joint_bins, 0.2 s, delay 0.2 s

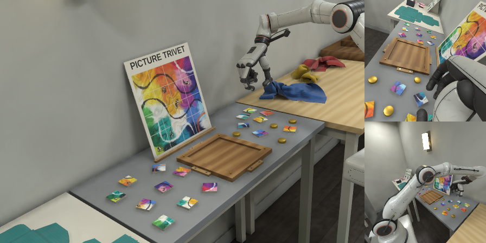R joints 8 44 60 0 112 -128, 665 49 972, -25 3 -97, 10 99 1, 29, tips 23 31 155, 23 101 157, 9 62 105, -14 57 94, -31 55 85. Torso joints 468. Base. Camera -401 1234 1528, 74 -54 -40, -61 -79 -8

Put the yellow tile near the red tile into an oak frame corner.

128 128 130 129 126 128 54 128 128 128 128 128 128 128 128 128 128 128 128 128 128 128 114 128 128 128
